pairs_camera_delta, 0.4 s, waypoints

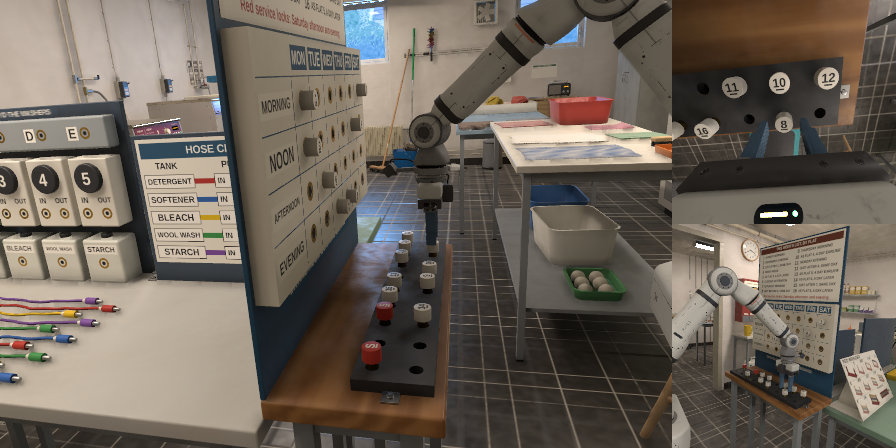R 207 25 1041, 7 96 28, 25 -29 93, 44. Camera 1249, -7 -96 -28

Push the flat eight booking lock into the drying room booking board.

position x=+2 y=+18 z=+5 rotation rx=-0.3 ry=+0.0 rz=+0.0 grip=-7
